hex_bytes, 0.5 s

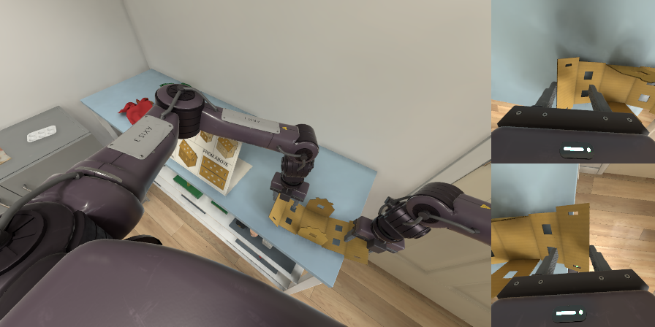R 358 620 167, -4 100 2, 90 5 -44, 60. L 139 604 308, 2 100 -1, 90 -2 -44, 61. Base. Camera 1471, 0 78 62, 100 0 0

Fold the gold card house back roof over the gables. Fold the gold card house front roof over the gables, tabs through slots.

7FE76C71C8977FE8037547FD89E7387357FF803731800800800
